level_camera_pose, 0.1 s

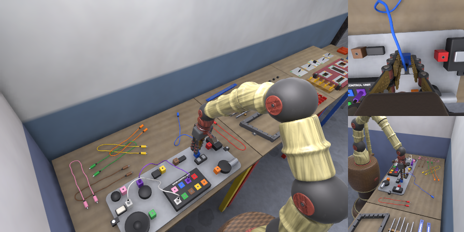R 176 861 640, -3 100 3, 82 1 58, 23. Base. Camera 1755, 4 70 71, 100 -6 0
R544715410497600503582501558023 B500500500

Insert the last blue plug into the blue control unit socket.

R546715407493599509582500558023
